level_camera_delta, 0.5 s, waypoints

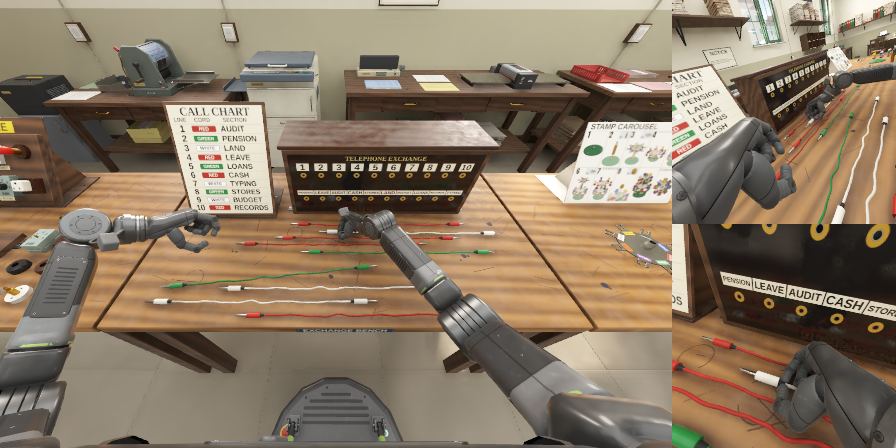R 12 614 523, -50 86 1, 2 0 100, 0, tips 18 36 106, 19 53 108, 6 44 69, -10 40 61, -21 40 55. L -320 458 365, 52 85 1, -54 34 -77, 7, tips 18 -31 106, 18 -62 108, 6 -44 74, -10 -40 66, -21 -39 60. Base. Head 0 46. Camera 611, 0 73 68, 100 0 0

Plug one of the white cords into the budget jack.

R500462501500500500501t500504498i501496498m500500495r500500497l500501497 L500500500500500500501t500500500i500500500m499500500r500500500l500500500 B500500500
